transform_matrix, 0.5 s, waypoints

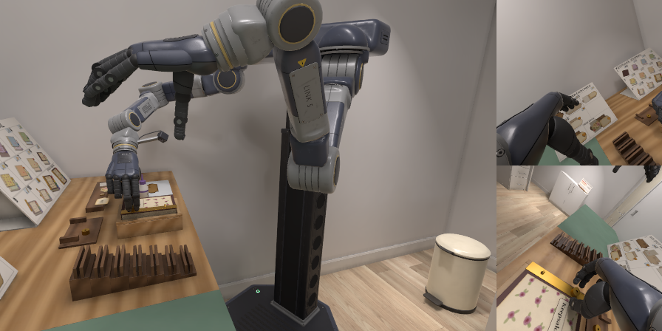R 502 -119 82, 5 9 -99, 46 88 10, 24, tips 15 27 125, 24 66 125, 7 67 125, -10 40 66, -21 39 59. L 599 177 337, 20 -45 -87, -73 52 -44, 96, tips 15 12 123, 21 -106 124, 4 -106 125, -13 -107 122, -28 -104 102. Base. Camera 781 568 371, -69 -67 -25, -70 71 2
right matrix: -0.888 0.457 0.051 0.502 0.460 0.883 0.091 -0.119 -0.003 0.104 -0.995 0.082; gripper: 0.024; thumb: 0.015 0.027 0.125; index: 0.024 0.066 0.125; middle: 0.007 0.067 0.125; ring: -0.010 0.040 0.066; little: -0.021 0.039 0.059
left matrix: -0.648 -0.734 0.204 0.599 -0.727 0.517 -0.452 0.177 0.226 -0.441 -0.869 0.337; gripper: 0.096; thumb: 0.015 0.012 0.123; index: 0.021 -0.106 0.124; middle: 0.004 -0.106 0.125; ring: -0.013 -0.107 0.122; little: -0.028 -0.104 0.102
base: 0.000 0.000 0.000

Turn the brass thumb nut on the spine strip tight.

right matrix: -0.995 -0.098 -0.008 0.503 -0.099 0.990 0.104 -0.120 -0.002 0.105 -0.994 0.081; thumb: 0.014 0.027 0.124; middle: 0.007 0.067 0.126; little: -0.021 0.040 0.059
left matrix: -0.647 -0.736 0.201 0.599 -0.729 0.518 -0.447 0.177 0.225 -0.436 -0.871 0.338
